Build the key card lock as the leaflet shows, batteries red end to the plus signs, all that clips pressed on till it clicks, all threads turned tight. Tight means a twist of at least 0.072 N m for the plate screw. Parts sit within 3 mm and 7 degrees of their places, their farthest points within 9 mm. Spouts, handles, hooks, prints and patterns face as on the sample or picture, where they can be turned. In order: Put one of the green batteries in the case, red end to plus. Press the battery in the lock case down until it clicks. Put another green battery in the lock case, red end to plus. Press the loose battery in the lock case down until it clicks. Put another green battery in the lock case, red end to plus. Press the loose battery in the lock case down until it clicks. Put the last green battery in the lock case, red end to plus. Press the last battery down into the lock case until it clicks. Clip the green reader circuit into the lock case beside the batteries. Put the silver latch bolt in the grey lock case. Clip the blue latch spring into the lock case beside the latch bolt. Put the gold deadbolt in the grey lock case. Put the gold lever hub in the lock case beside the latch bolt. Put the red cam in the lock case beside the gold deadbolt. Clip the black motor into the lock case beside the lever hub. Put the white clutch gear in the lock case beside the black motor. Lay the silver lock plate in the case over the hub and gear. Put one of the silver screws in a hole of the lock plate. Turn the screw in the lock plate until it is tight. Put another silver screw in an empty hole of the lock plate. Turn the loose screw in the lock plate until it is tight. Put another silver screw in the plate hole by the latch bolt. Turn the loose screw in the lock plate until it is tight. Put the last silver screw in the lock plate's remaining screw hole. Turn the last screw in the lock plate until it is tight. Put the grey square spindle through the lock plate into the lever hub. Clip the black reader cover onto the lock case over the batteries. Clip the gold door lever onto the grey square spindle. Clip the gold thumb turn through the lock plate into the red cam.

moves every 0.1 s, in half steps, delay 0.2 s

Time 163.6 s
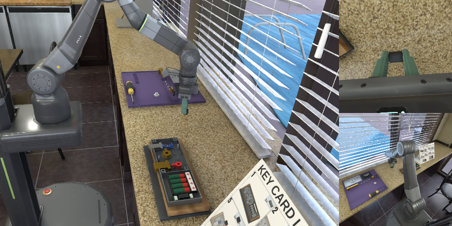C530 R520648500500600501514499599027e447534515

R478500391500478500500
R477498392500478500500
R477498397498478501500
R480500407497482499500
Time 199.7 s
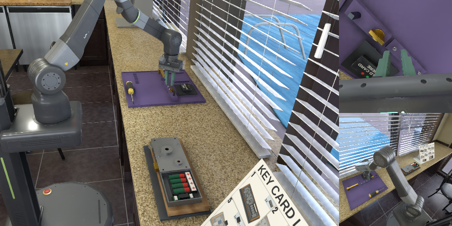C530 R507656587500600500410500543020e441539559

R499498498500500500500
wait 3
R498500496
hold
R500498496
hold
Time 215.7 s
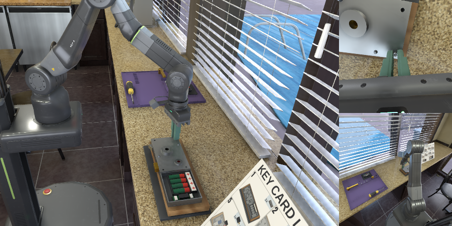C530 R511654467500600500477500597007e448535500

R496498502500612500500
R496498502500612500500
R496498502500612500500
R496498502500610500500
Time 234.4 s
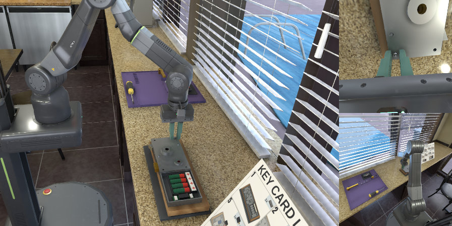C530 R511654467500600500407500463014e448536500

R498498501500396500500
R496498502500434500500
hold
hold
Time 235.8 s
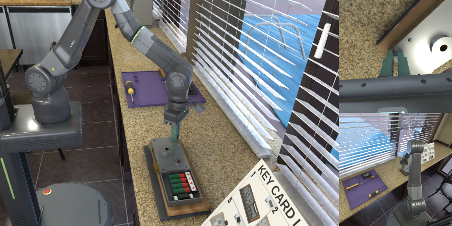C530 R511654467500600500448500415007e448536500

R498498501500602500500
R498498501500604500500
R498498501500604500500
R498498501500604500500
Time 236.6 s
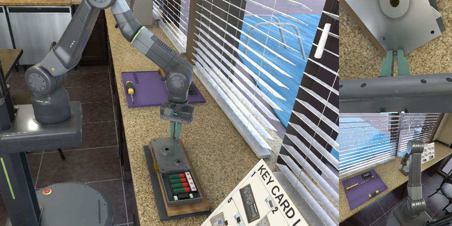C530 R511654467500600500407500538007e448536500

R496498502500604500500
R496498502500604500500
R496498502500604500500
R496498502500604500500
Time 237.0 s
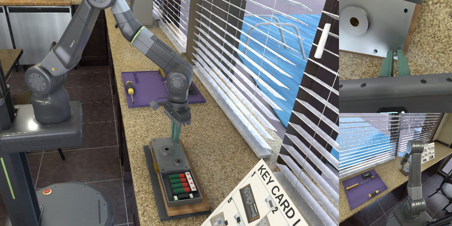C530 R511654467500600500469500595007e448536500

R496498502500604500500
R496498502500604500500
R496498502500604500500
R497498504500604500500
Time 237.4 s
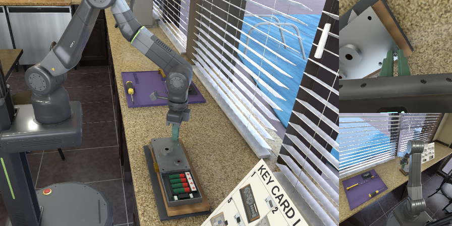C530 R511654467500600500545500589007e448536500

R498498501500604500500
R498498501500604500500
R498498501500606500500
R498498501500606500500
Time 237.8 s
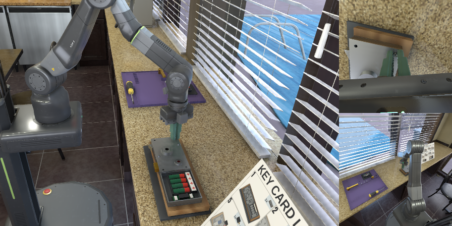C530 R511654467500600500594500533007e448536500

R498498501500604500500
R496498502499604498500
R496498502499604498500
R496498502500604500500
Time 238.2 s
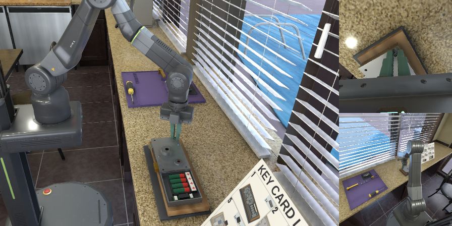C530 R511654467500600500594500466008e448536500

R496498502500604500500
R496498502500582500500
R497498504500542500500
hold
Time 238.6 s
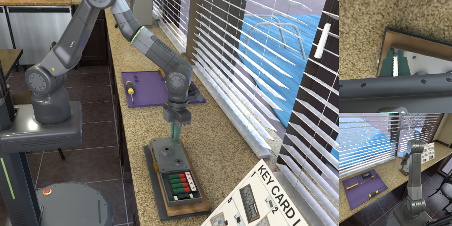C530 R511654467500600500541500409007e448536500

hold
R497498504500500500510
R496498502500498500504
hold
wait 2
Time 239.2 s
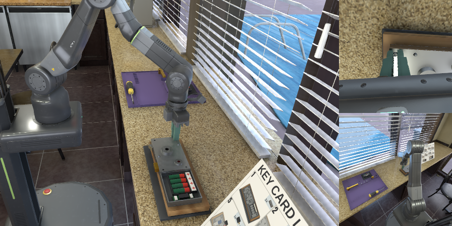C530 R511654467500600500536500407007e448536500

hold
hold
hold
R499478503
R499460503
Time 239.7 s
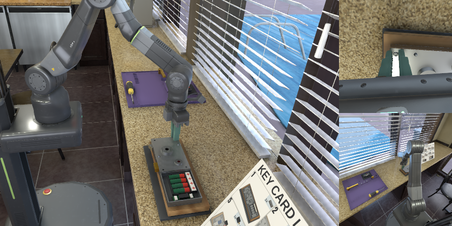C530 R511654467500600500536500407011e448536500

R498466501
hold
R498498501
hold
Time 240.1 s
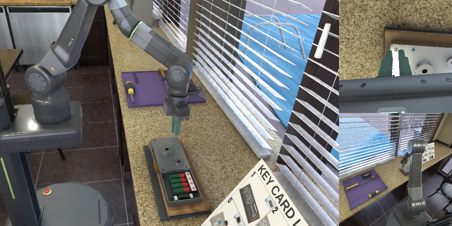C530 R511649467500600500536500407011e446534501

R497498504500500500509
R497496520500492500500
R496494539500480500500
R496494556499470498500
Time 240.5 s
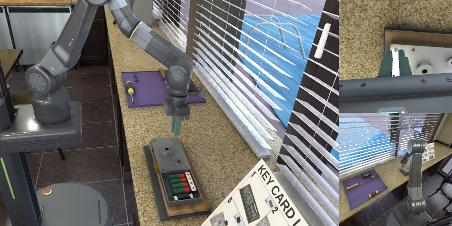C530 R511649469500600500538500408011e445533501

R495498566500466500500
R496500568500464500500
R496498568500462500500
R496496568502462499500
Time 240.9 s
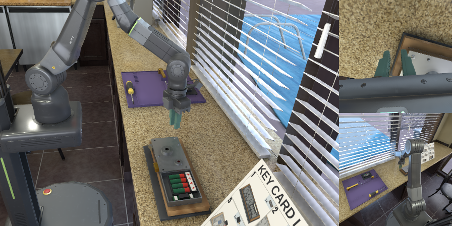C530 R511649482500600500560500420020e444531508

R494498569502464499500
R496500570500464500500
R496498570500462500500
R496498568500462500500
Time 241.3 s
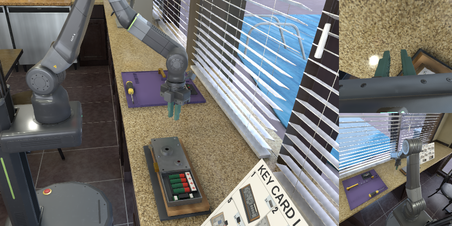C530 R510648495500600500577500437020e442530513

R496498568500464500500
R496498568500464500500
R496498568502462499500
R496500568502462499500
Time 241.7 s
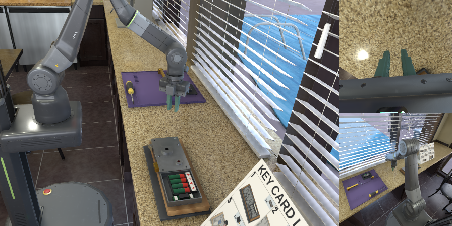C530 R509648510500600499592500461020e440529520

R496500568501464502500
R496498568501464502500
R496498568500464500500
R496498568502464499500
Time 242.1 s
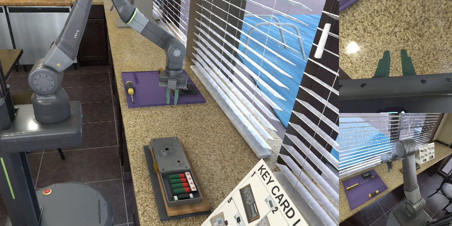C530 R509648526500600500600500491020e439529528

R496500568502462499500
R496500568500462500500
R496498568500464500500
R496498565500464500500
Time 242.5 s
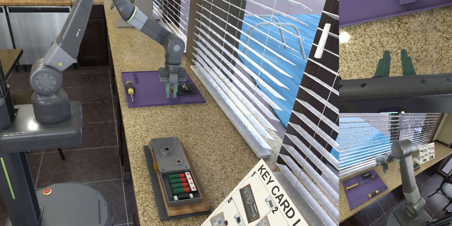C530 R508648541500600500598500519020e438529535

R496498565502462499500
R496498568502462499500
R496498568500464500500
R497500567500464500500
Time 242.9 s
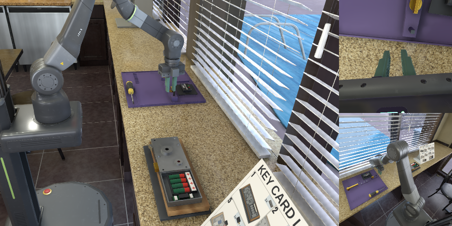C530 R507648556500600500589500546020e437530542

R496500565501464502500
R495498566501462502500
R496498568502462499500
R496500568502464499500
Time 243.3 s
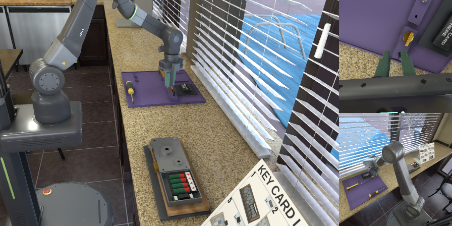C530 R507648571500600500573501569020e437532549

R496502565500464500500
R496506565500464500500
R496514561500464500500
R498520551502468499500
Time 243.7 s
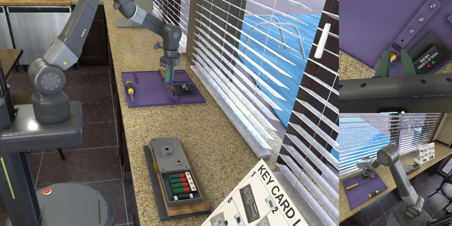C530 R506649586500600500551500586020e437536556

R497526538502472499500
R497524520500482500500
R497520506500490500500
R500510500
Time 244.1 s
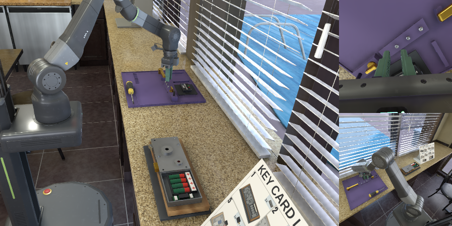C530 R506654594500600500534500594020e439539561

hold
hold
hold
hold
hold
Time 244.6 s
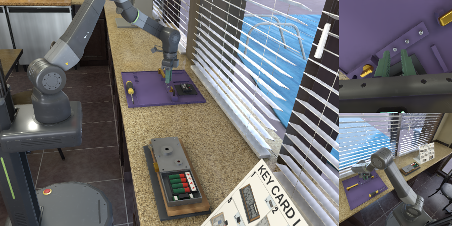C530 R506656595500600500531500595020e440540563

R499498494
hold
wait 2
R499510498
R499520498
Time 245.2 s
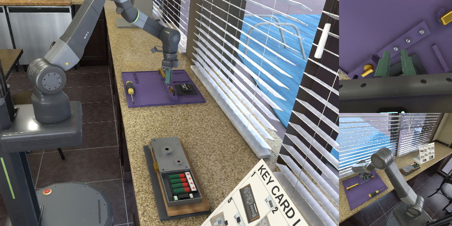C530 R506656594500600500531500595020e440540562

R499526498
R499524498
R497520499
R497514499
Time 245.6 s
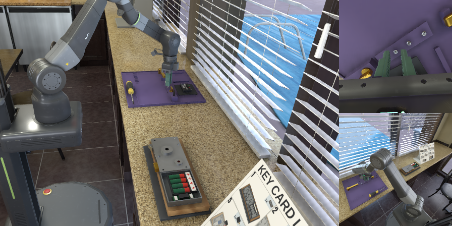C530 R506661594500600500531500595020e441542563

hold
hold
hold
R499498498500500500480
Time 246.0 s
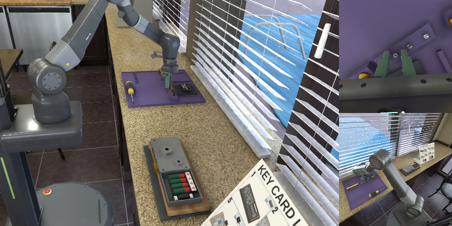C530 R506663594500600500531500595020e442544564

hold
hold
hold
hold
hold
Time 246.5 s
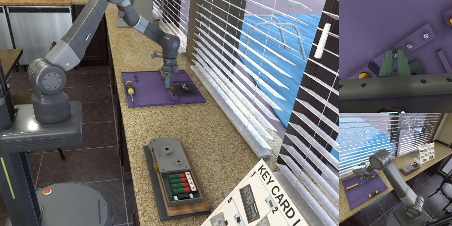C530 R506663594500600500531500595008e442544564

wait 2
R498484496
R498466496502498499500
R498450492502490499500
R498444483500480500500
R499442460500472500500
R496446434500466500500
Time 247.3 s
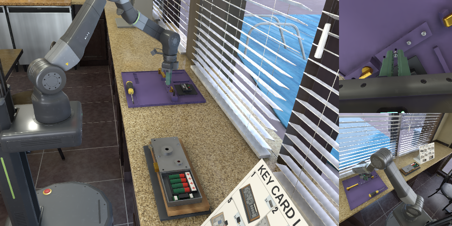C530 R506657594500600500528500596008e440540562

R495462414500462500500
R494480408498462501500
R497492404498462501500
R496496403500462500500
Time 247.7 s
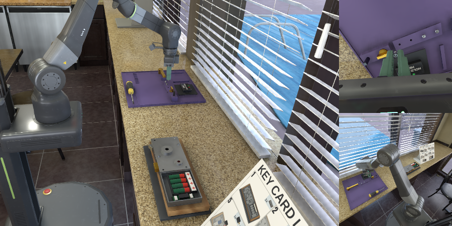C530 R505646579500600501500499600008e435532550

R495498401500462500500
R493498402498462501500
R496498403498462501500
R494498404500462500500
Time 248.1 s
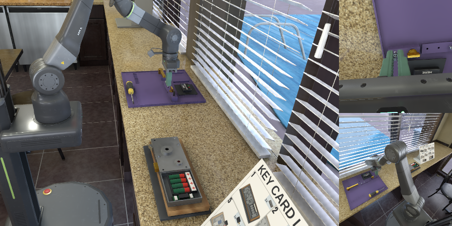C530 R505646560500600501476499597008e435529543

R494498404499462498500
R494498404499460498500
R497500404500460500500
R497500404500462500500
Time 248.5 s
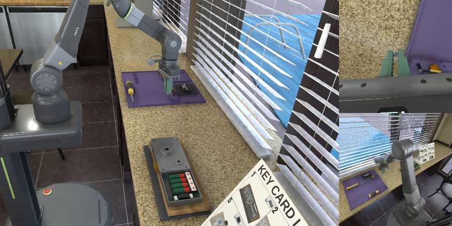C530 R504646537500600500446500584008e434526531

R494498404498462501500
R494498404497462499500
R494498404499462498500
R494498404500462500500
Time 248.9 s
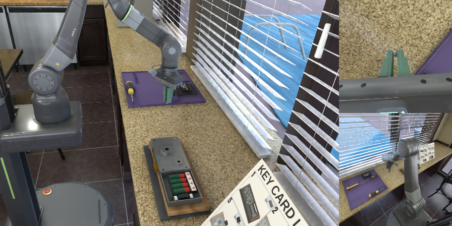C530 R504646519499600501427499568008e435526524

R495498405498462501500
R495500405497460499500
R495498405499460498500
R495498405500462500500
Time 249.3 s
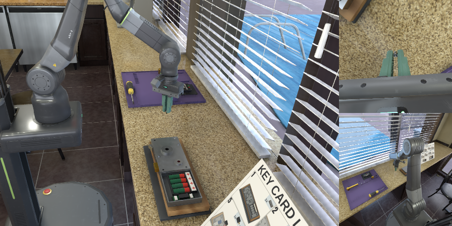C530 R503646495499600500409499541008e436526513

R495500405500462500500
R494500404498462501500
R494498404497462499500
R495498405499462498500
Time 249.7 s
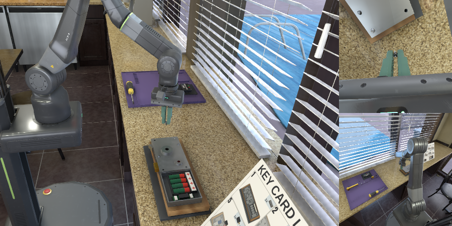C530 R503646474500600501401500513008e438528503

R493498406500462500500
R493498406500460500500
R496498407499460498500
R494498408497462499500
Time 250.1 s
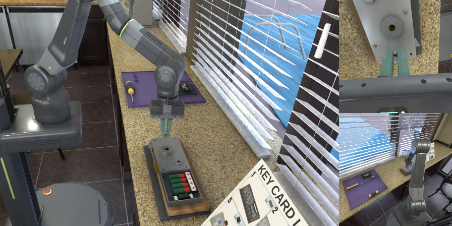C530 R502646453500600501401500485008e441532493

R494500412498466501500
R494504421500468500500
R496506434500472500500
R496510450499478498500
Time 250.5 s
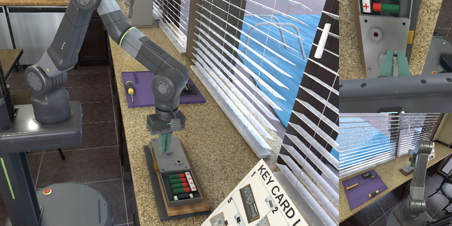C530 R501646436500600500408500461008e442536485

R497514472499488498500
R497516490498494501500
R499508498
hold
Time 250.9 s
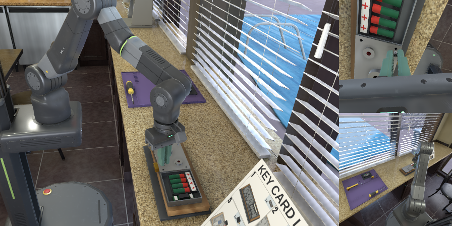C530 R501649424500600500415500447008e444540478

R496498502
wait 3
R497498504
R497498506
hold
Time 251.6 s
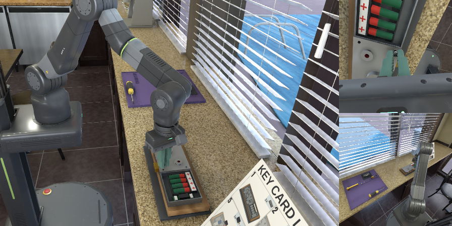C530 R501650424499600500416499446008e445541478

hold
hold
R498502501
R498508501
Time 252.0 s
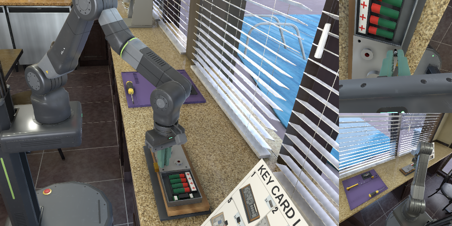C530 R501650424499600500416499446008e445540478

R498512501
R498512501
R498512501
R496510502
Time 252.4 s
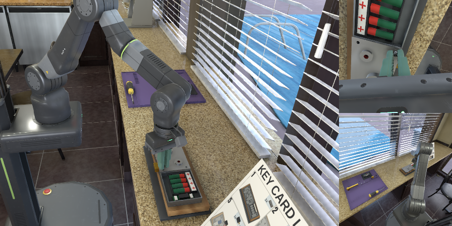C530 R501652424499600500416499446008e446541478

R496506502
hold
hold
R498500501501544497500
R498500501501588497500
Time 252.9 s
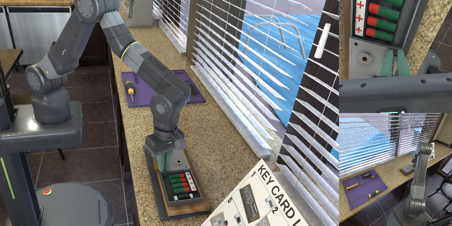C530 R501654424499600500416499446008e446542478

R498500501500606500500
R498500501500608500500
R498500501500610500500
R498500501500610500500
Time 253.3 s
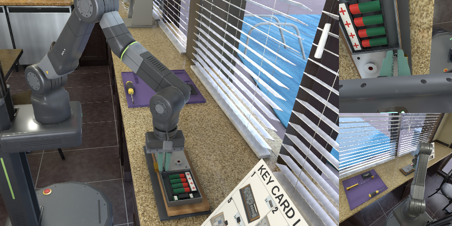C530 R501654424500600500400500494008e446542477

R498500501500608500500
R498498501500608500500
R498498501500608500500
R498498501500608500500
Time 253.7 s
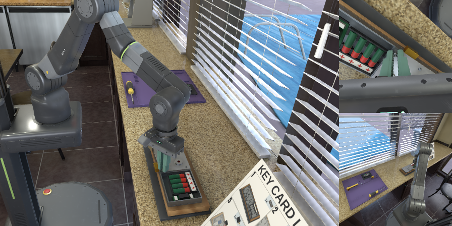C530 R501654424500600500433500574008e446542477

R498498501500608500500
R498498501500608500500
R498498501500608500500
R498498501500608500500
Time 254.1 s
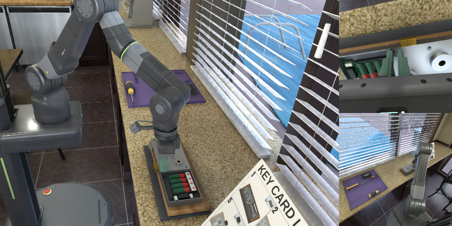C530 R501654424500600500508500600008e446542477

R498498501500608500500
R498498501500606500500
R498498501500606500500
R498498501500608500500
